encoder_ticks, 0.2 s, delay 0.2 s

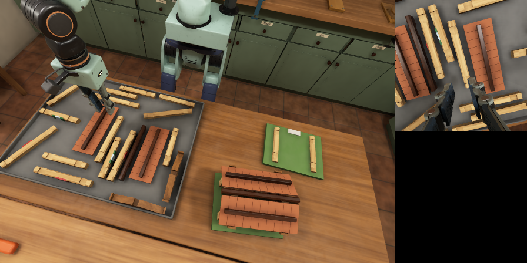R joints 2 37 -22 88 15 59 -28, 550 -156 160, -1 1 -100, 0 -100 -1, 27. Torso joints 414. Base. Camera 847 174 671, -49 -5 -87, -23 97 8
2067,2467,1799,3051,2223,2716,1732,27,414,0,0,2048

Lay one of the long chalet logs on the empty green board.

2095,2558,1829,3045,2250,2623,1712,27,414,0,0,2048
